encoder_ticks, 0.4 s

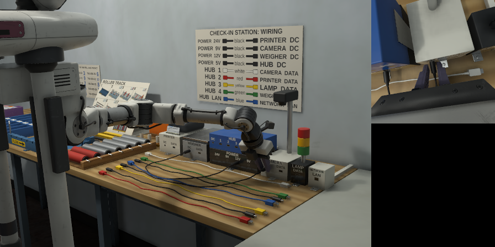R joints -19 86 92 86 -57 -76 -71, 876 -231 42, 51 0 -86, -1 -100 -1, 20. Torso joints 603. Base. Camera -360 -1030 523, 71 67 -21, 68 -73 -4
1828,3021,3099,3028,1401,1178,1244,20,603,0,0,2048

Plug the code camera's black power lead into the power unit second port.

1818,3033,3086,3060,1392,1154,1234,21,603,0,0,2048
